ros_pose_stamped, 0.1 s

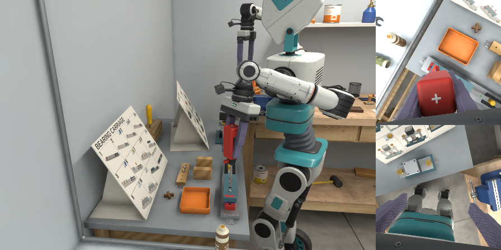R 302 -37 387, 0 0 -100, 0 -100 0, 128. L 66 631 213, 9 19 -98, 89 -45 -1, 42. Base. Camera -289 1432 623, 51 -79 -34, -84 -54 -2
right_pose: {position: {x: 0.3021, y: -0.0371, z: 0.3869}, orientation: {x: -1.000, y: 0.000, z: 0.000, w: 0.001}}
right_gripper: {position: 0.1280}
left_pose: {position: {x: 0.0664, y: 0.6311, z: 0.2128}, orientation: {x: -0.847, y: -0.522, z: -0.087, w: 0.057}}
left_gripper: {position: 0.0418}
base: {forward: 0.0000, left: 0.0000, turn_left: 0.000}

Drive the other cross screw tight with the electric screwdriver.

right_pose: {position: {x: 0.3023, y: -0.0371, z: 0.3867}, orientation: {x: -1.000, y: 0.000, z: 0.000, w: 0.001}}
left_pose: {position: {x: 0.0672, y: 0.6300, z: 0.2068}, orientation: {x: -0.849, y: -0.519, z: -0.084, w: 0.054}}
left_gripper: {position: 0.0319}
